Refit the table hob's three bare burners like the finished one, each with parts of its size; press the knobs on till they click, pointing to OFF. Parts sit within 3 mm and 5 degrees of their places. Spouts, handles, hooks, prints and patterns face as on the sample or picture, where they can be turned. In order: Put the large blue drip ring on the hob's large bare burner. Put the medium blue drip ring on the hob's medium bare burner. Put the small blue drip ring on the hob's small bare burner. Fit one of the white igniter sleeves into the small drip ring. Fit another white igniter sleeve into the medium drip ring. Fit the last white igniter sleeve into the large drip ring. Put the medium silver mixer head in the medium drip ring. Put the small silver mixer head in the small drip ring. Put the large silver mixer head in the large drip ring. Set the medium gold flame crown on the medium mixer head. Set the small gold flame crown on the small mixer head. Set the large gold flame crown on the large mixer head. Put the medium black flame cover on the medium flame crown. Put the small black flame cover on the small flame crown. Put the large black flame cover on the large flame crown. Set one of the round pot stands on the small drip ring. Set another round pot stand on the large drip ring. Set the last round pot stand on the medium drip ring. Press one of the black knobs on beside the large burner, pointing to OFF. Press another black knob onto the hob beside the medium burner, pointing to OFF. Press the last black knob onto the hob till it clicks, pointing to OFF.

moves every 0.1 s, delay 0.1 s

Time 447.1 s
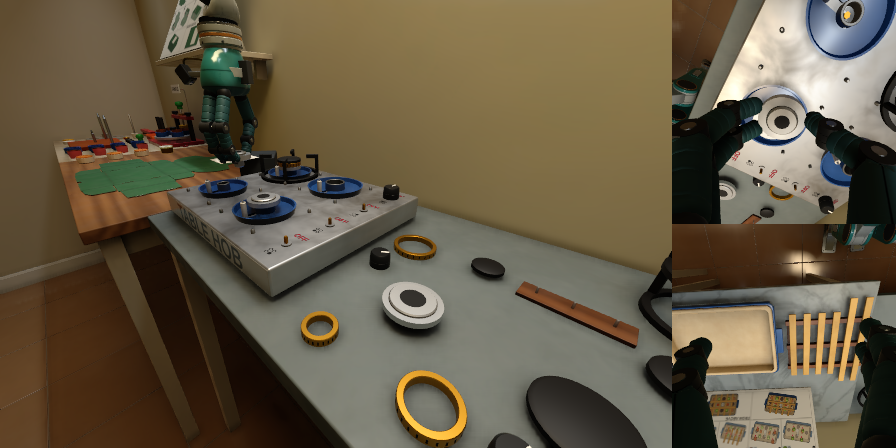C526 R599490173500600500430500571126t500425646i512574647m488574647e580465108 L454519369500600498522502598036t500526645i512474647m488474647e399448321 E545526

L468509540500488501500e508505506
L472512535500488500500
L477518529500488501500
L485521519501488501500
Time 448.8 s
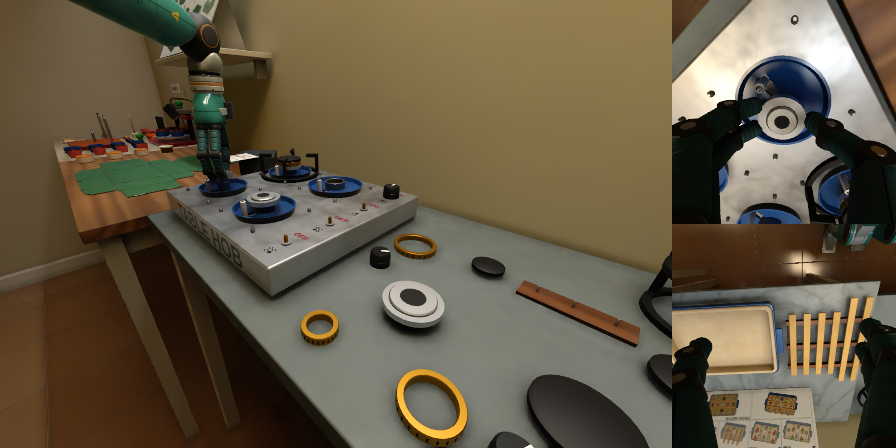C526 R599490173500600500430500571126t500425646i512574647m488574647e580465108 L437534390500600499491501600036t500526645i512474647m488474647e405455326 E545526

L500506500
L500505500
hold
hold
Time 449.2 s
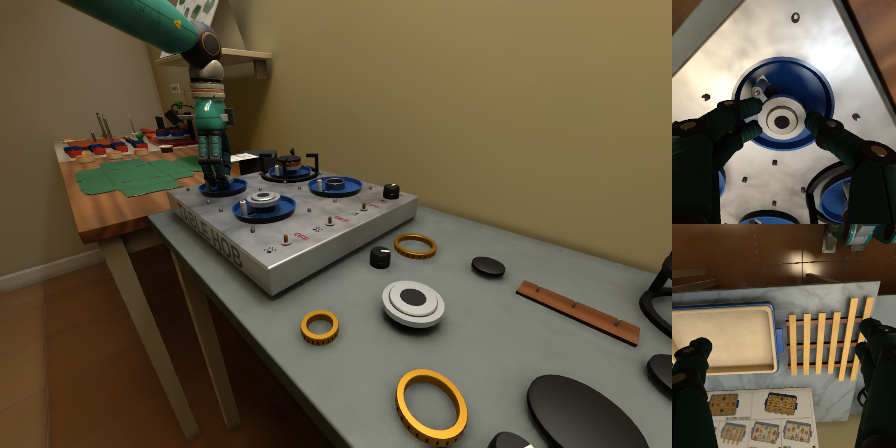C526 R599490173500600500430500571126t500425646i512574647m488574647e580465108 L437536390500600499491501600036t500526645i512474647m488474647e406456327 E545526

hold
Lt500496499i500503499m500503499
L500499500t500501500i500501500m500501500
Lt500502500i500498500m500498500
L500498500t500502500i500497500m500497500
L500495500t500503500i500496500m500496500
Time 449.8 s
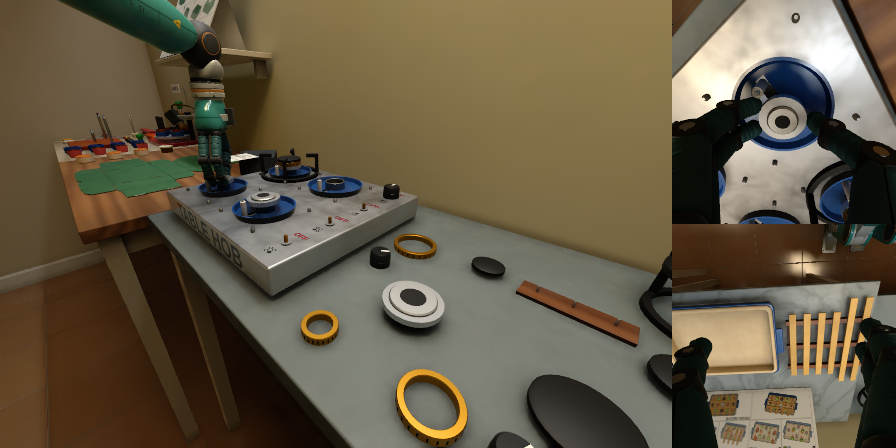C526 R599490173500600500430500571126t500425646i512574647m488574647e580465108 L437536390500600498491502600039t500529645i512473647m488472647e405456327 E545526

L501491499t500507500i500492500m500492500
L506483496t500515500i500485500m500485500
L512477490t500521500i500480500m500480500
L523478481
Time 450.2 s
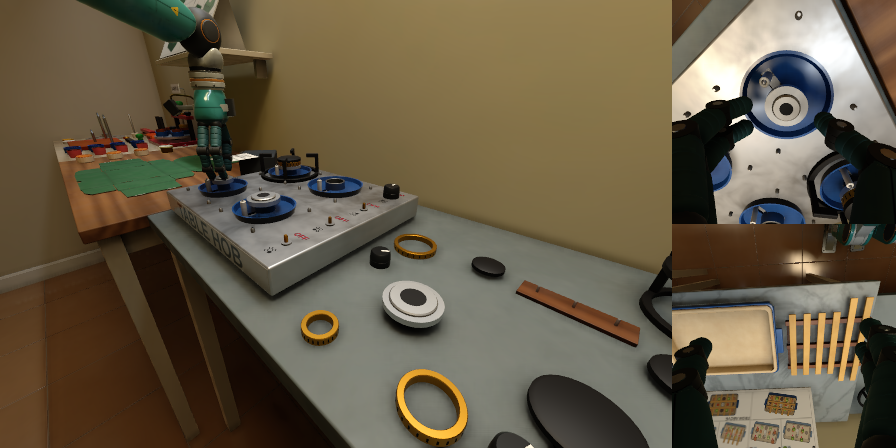C526 R599490173500600500430500571126t500425646i512574647m488574647e580465108 L439530388500600499491501600061t500539645i512461647m488461647e405454326 E545526

L535484473500501500500
L542489468
L543493467500501500500
L544495466500502500500
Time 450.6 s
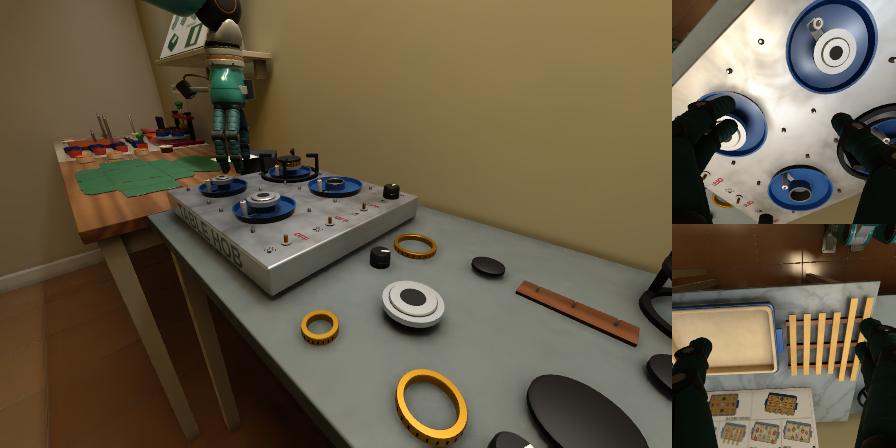C526 R599490173500600500430500571126t500425646i512574647m488574647e580465108 L454524376500600499492501600085t500552645i512449647m488449647e403450324 E545526

L544498466e513499507
L545500466
L544503466500501500500
L543507466
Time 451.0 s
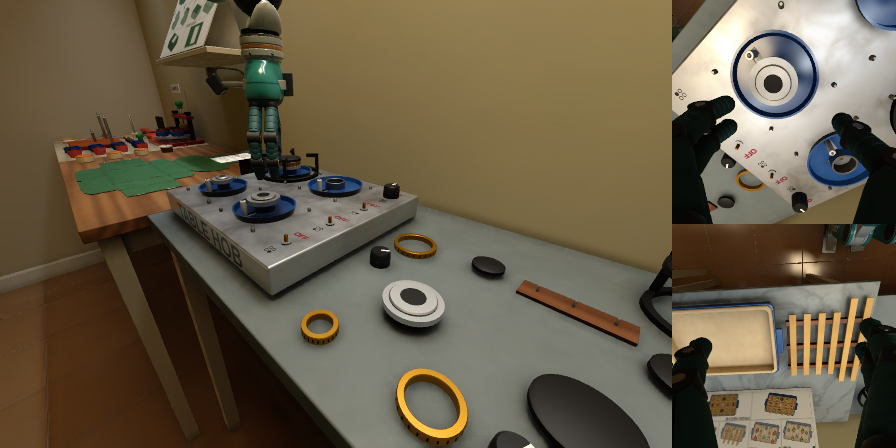C526 R599490173500600500430500571126t500425646i512574647m488574647e580465109 L474523362500600500494500600086t500552645i512449647m488449647e408450327 E545526

L543509466500501500500
L542510465
L542511465500502499500
L541512464e534509510
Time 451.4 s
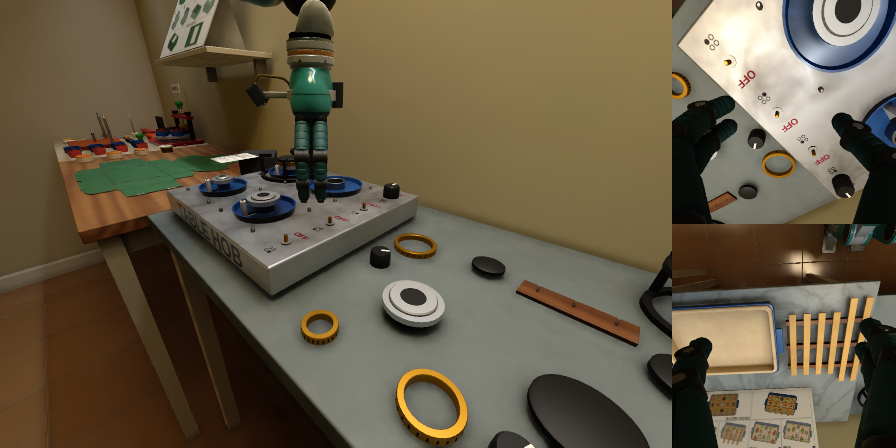C526 R599489173500600500430500571126t500425646i512574647m488574647e580465108 L492527346500600500496500600086t500552645i512449647m488449647e419454332 E545526

L540513463500501500500e537509508
L539513463500501500500e539511507
L538515463
L536518463500501500500
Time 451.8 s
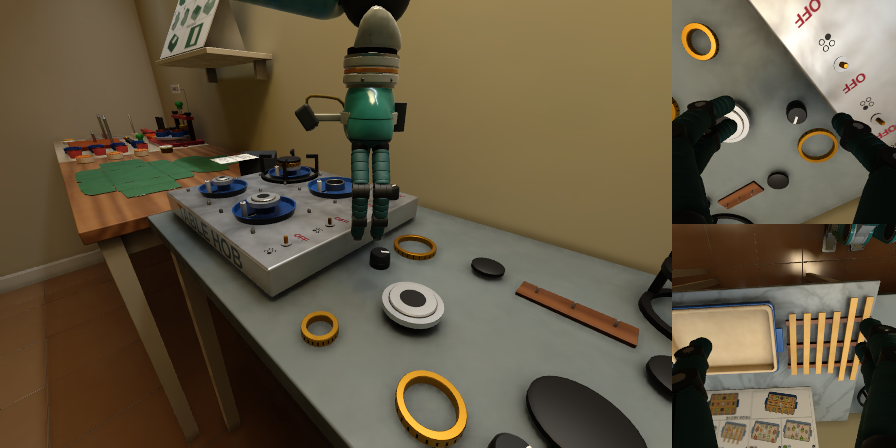C526 R599490173500600500430500571126t500425646i512574647m488574647e580465108 L510533331500600500498500600086t500552645i512449647m488449647e435459336 E545526

L533517465
L523522473500501499500
L513523484
L506515493500501500500
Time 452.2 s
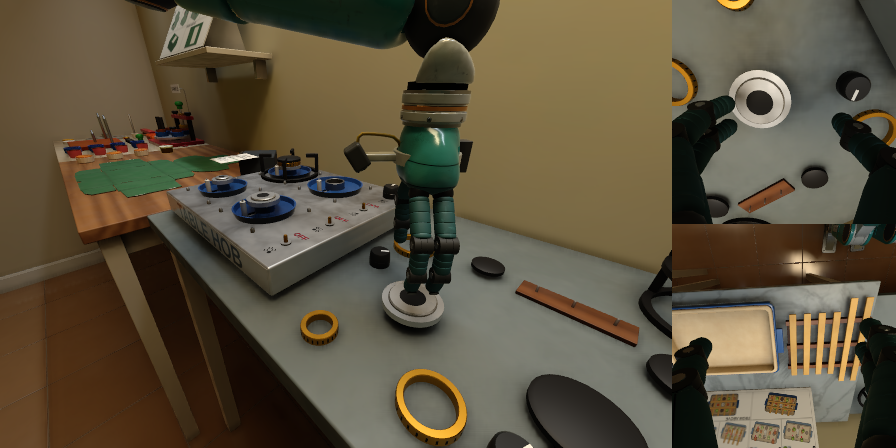C526 R599490173500600500430500571126t500425646i512574647m488574647e580465108 L522541317500600500499500600086t500552645i512449647m488449647e451466336 E545526

hold
hold
hold
hold
L497500492
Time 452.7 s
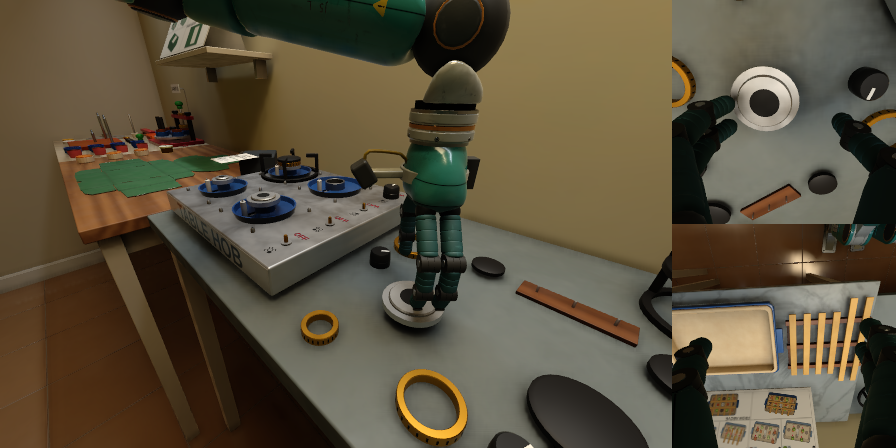C526 R599490173500600500430500571126t500425646i512574647m488574647e580465108 L523544316500600500500500600086t500552645i512449647m488449647e453468336 E545526

L495499485
L496499488
hold
hold
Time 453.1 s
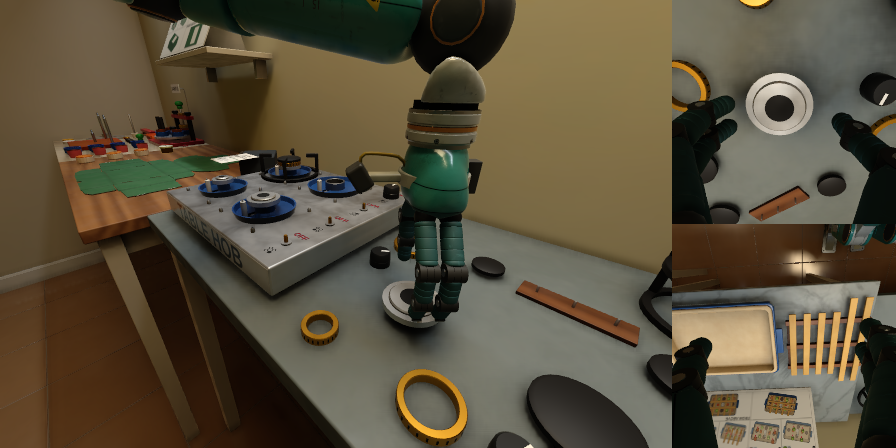C526 R599490173500600500430500571126t500425646i512574647m488574647e580465108 L521544312500600500500500600086t500552645i512449647m488449647e453468336 E545526

hold
L500510499t500496500i500501500m500501500
L500519498t500492500i500504500m500504500
L500518498t500497500i500501500m500501500
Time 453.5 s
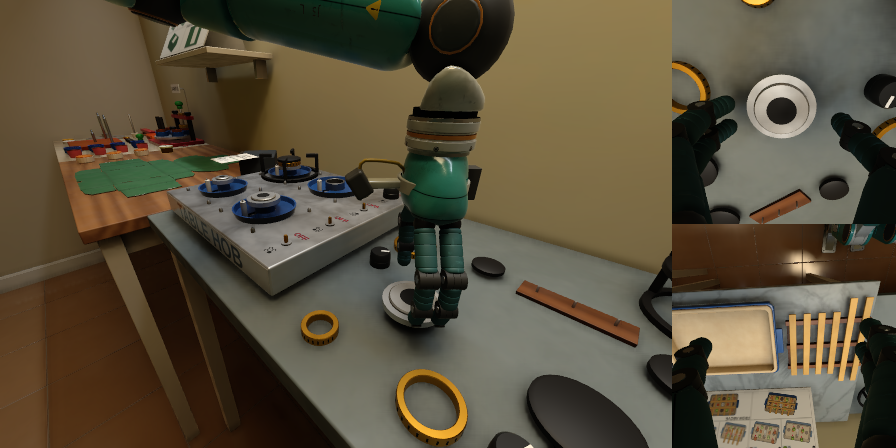C526 R599490173500600500430500571126t500425646i512574647m488574647e580465108 L521547312500600500500500600084t500550645i512450647m488449647e453469336 E545526

L500510499t500496500i500503500m500503500
L500505500t500494500i500505500m500505500
Lt500492500i500506500m500506500
Lt500504500i500499500m500499500
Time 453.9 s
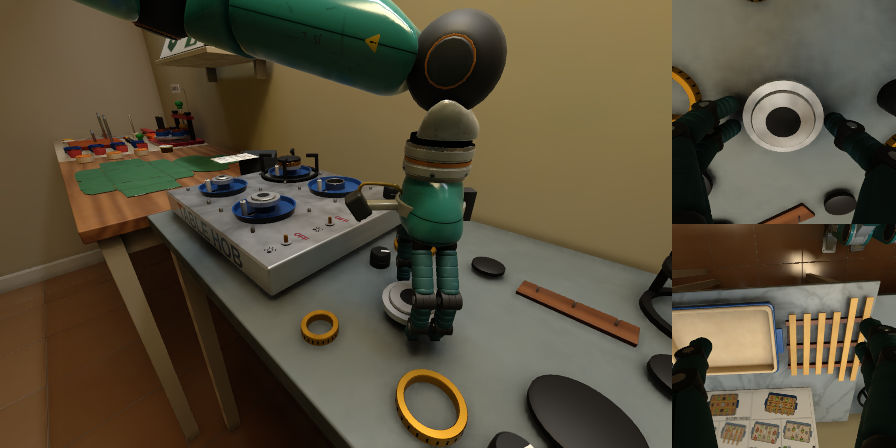C526 R599490173500600500430500571126t500425646i512574647m488574647e580465108 L521551311500600500500500600072t500543645i512454647m488454647e454472336 E545526

hold
Lm500497500
hold
Lt500494500i500506500m500506500
Lt500487500i500512500m500512500
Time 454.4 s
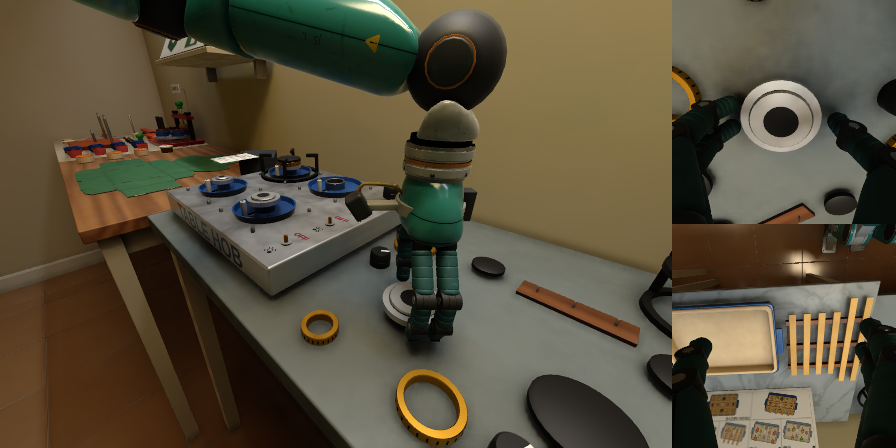C526 R599490173500600500430500571126t500425646i512574647m488574647e580465108 L521551311500600500500500600079t500548645i512452647m488453647e454472336 E545526

Li500512500m500512500
Lt500499500i500501500m500501500
Lt500496500i500501500m500502500
Lt500492499i500504499m500504499
Lt500491499i500506499m500506499
Lt500490499i500508499m500508499
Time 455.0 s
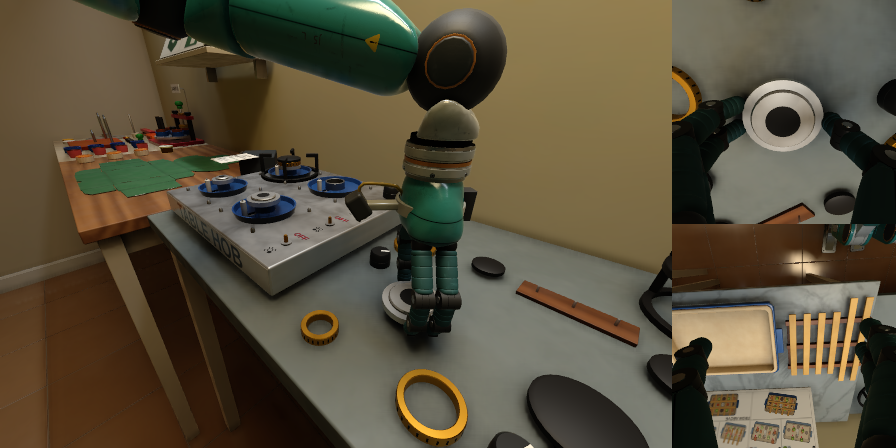C526 R599490173500600500430500571126t500425646i512574647m488574647e580465108 L521551311500600500500500600065t500541645i512459647m488458647e454472336 E545526

hold
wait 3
L498486505e496488501
L497473511
L495468524
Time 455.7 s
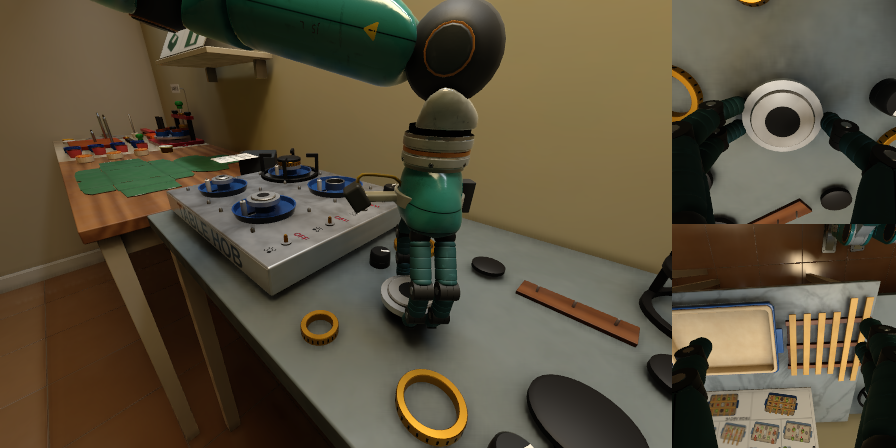C526 R599490173500600500430500571126t500425646i512574647m488574647e580465108 L521547313500600500500500600065t500541645i512459646m488459646e453471336 E545526

L492471536
L490472546
L490475549
L489478550
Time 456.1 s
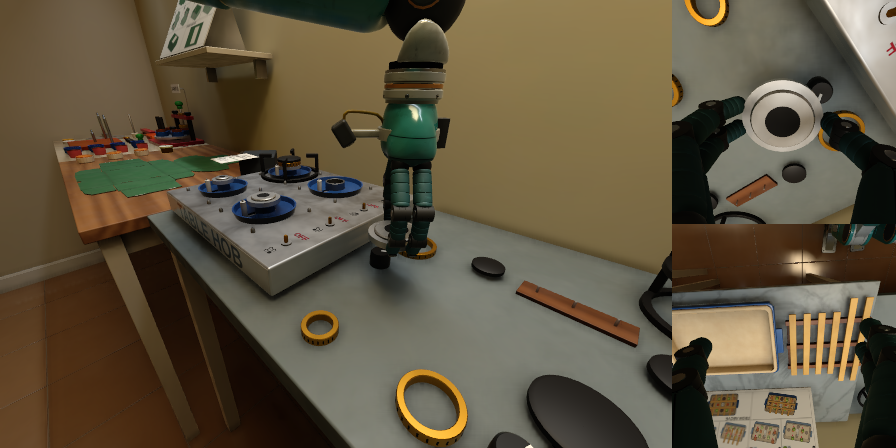C526 R599490173500600500430500571126t500425646i512574647m488574647e580465108 L517534329500600500500500600065t500541645i512459646m488459646e445463336 E545526

L489480550
L488483551
L488486552
L486490554
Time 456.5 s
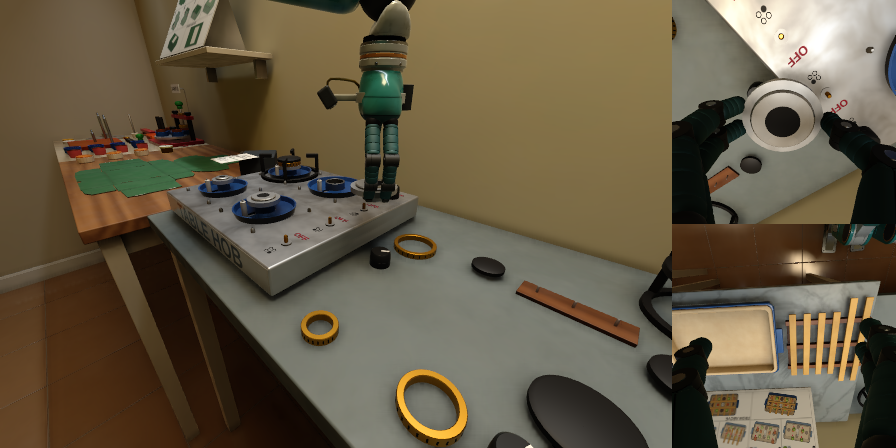C526 R599490173500600500430500571126t500425646i512574647m488574647e580465108 L512526351500600500500500600065t500541645i512459646m488459646e440459336 E545526

L485494553
L483497553501500501500
L482498551
L481503548
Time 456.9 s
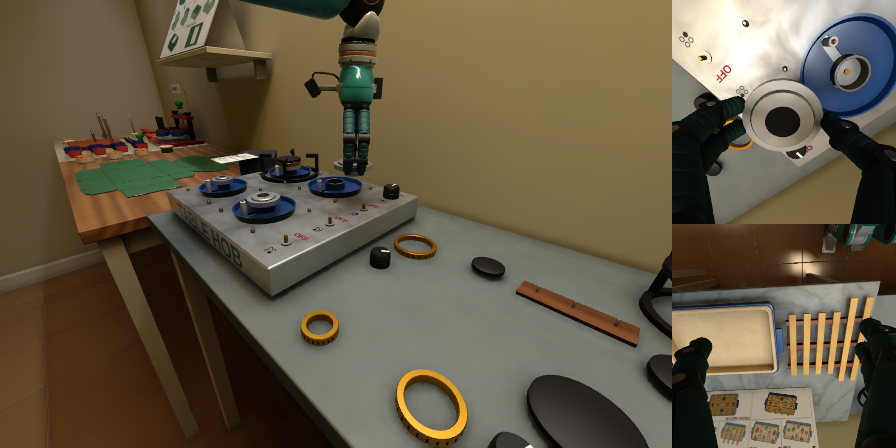C526 R599490173500600500430500571126t500425646i512574647m488574647e580465108 L505524374499600500500500600065t500541645i512459646m488459646e441460336 E545526

L481508543
L485516530
L491520518
L496514508
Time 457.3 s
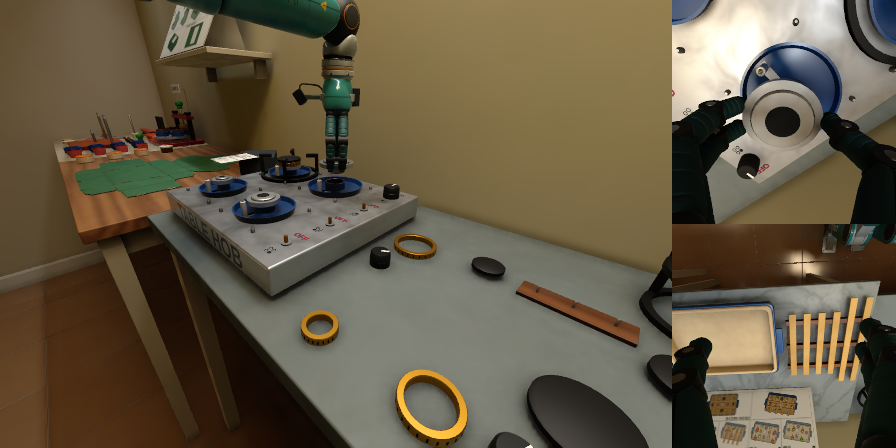C526 R599490173500600500430500571126t500425646i512574647m488574647e580465108 L498529390499600500500500600065t500541645i512459646m488459646e446464336 E545526

hold
hold
L500504500
L500507501
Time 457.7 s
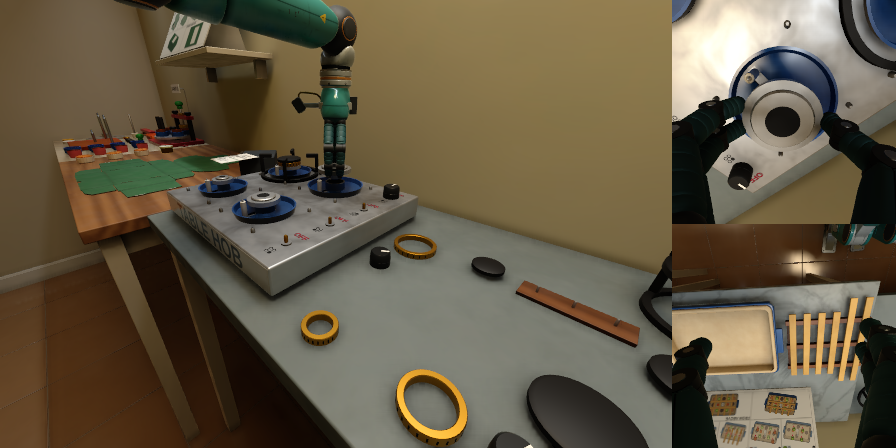C526 R599490173500600500430500571126t500425646i512574647m488574647e580465108 L498531391499600501500499600065t500541645i512459646m488459646e447466336 E545526

L501508501
L501506501
L500506500
L500506500
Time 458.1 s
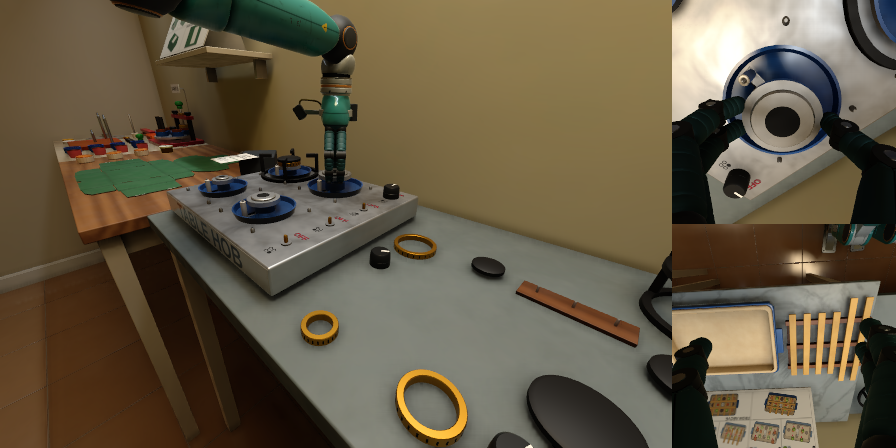C526 R599490173500600500430500571126t500425646i512574647m488574647e580465108 L498534392499600501500499600065t500541645i512459646m488459646e448467336 E545526

L500506500
L500505500
L500503500
hold
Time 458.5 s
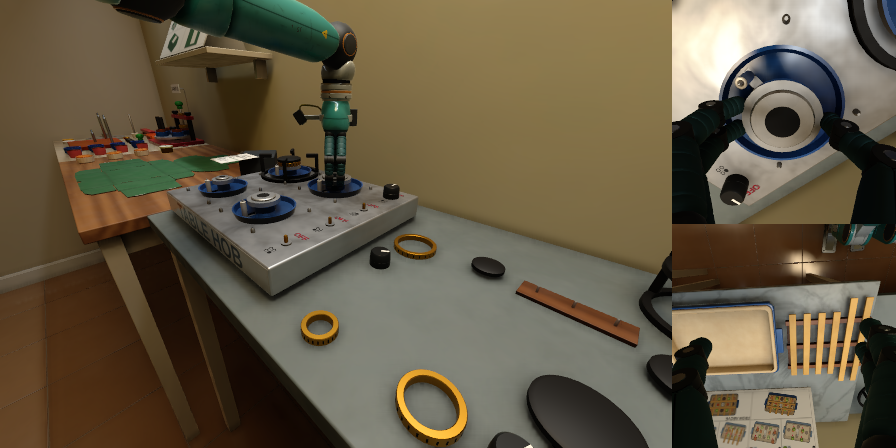C526 R599490173500600501430500571126t500425646i512574647m488574647e580465108 L498536392499600501499499600065t500541645i512459646m488459646e449468336 E545526

hold
Lt500493499i500506500m500506500
L500501500t500498500i500502500m500502500
Lt500501500i500499500m500499500
L500500500t500502500i500498500m500498500
L500496500t500503500i500497500m500497500
L500491499t500504500i500496500m500496500
L501482494500501500500t500505500i500496500m500496500
L502477486m500498500
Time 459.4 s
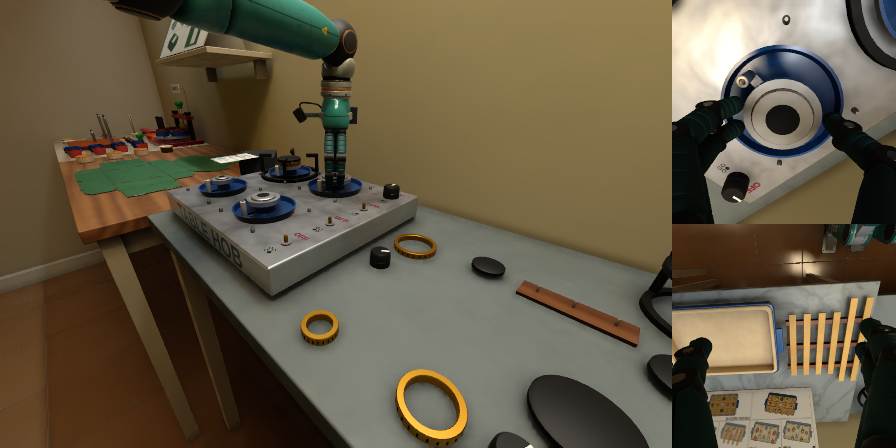C526 R599490173500600500430500571126t500425646i512574647m488574647e580465108 L498535391499600501500499600072t500544645i512456646m488456646e448467336 E545526

L505478472t500502500m500499500e480481500
L508485458499501500500e477482499
L509492450
L510497447499501500500
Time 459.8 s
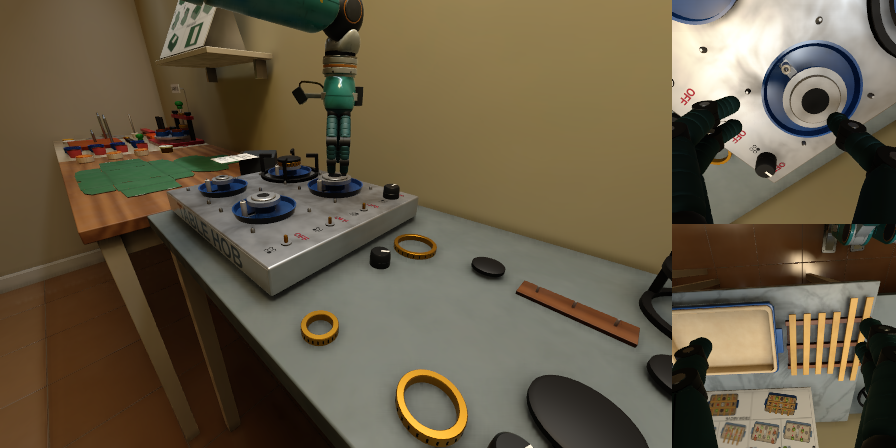C526 R599490173500600500430500571126t500425646i512574647m488574647e580465108 L500526380499600501501499600077t500548645i512454646m488454646e440460336 E545526

L510502447
L510505447499501500500
L510507447499502500500
L510507448
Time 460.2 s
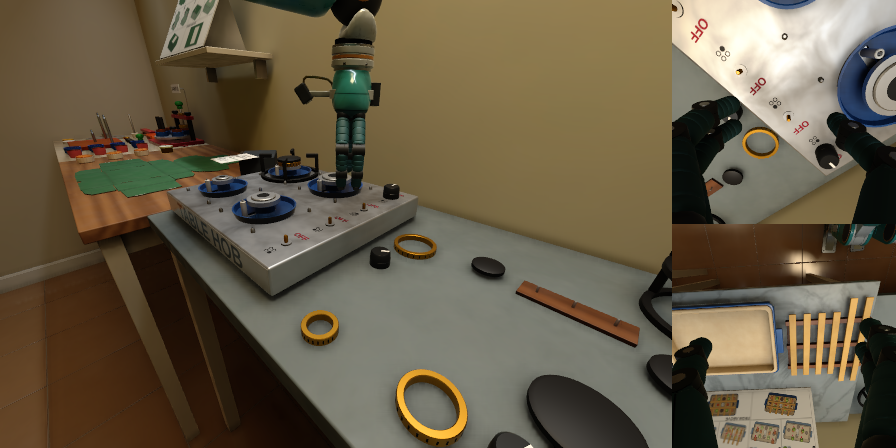C526 R599490173500600500430500571126t500425646i512574647m488574647e580465108 L504526357499600501502499600077t500548645i512454646m488454646e434458336 E545526

L510508447
L510509448500501499500
L510511448
L510511449499501500500e518504501
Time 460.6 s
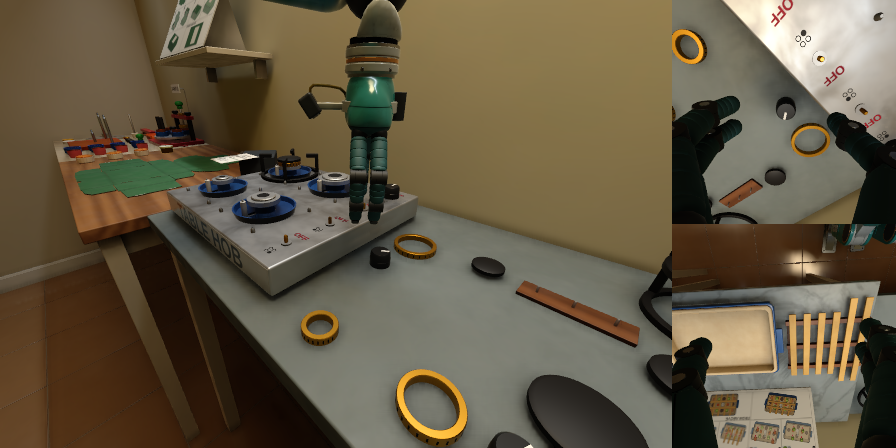C526 R599490173500600500430500571126t500425646i512574647m488574647e580465108 L509530334500600501504499600077t500548645i512454646m488454646e435459336 E545526

L511512448499502500500
L510512449
L509514449
L510514450500501500500
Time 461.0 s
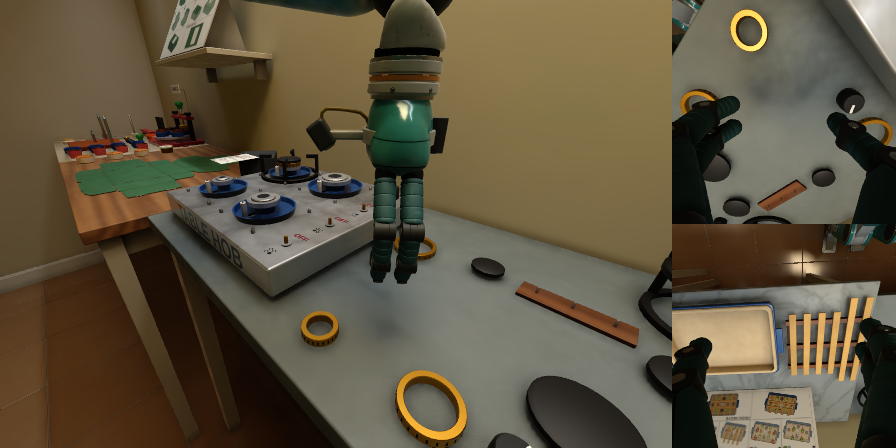C526 R599490173500600500430500571126t500425646i512574647m488574647e580465108 L513535312500600501506499600077t500548645i512454646m488454646e444462336 E545526

L509517451
L508519454499501500500
L506521467e527516495
L504521480500501499500
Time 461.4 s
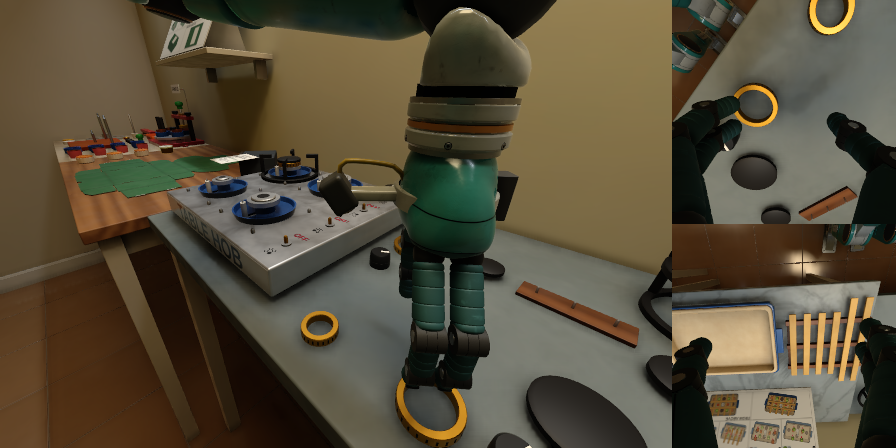C526 R599490173500600500430500571126t500425646i512574647m488574647e580465108 L517542290500600501507500600077t500548645i512454646m488454646e459470335 E545526

L502514491500501499500
hold
hold
hold
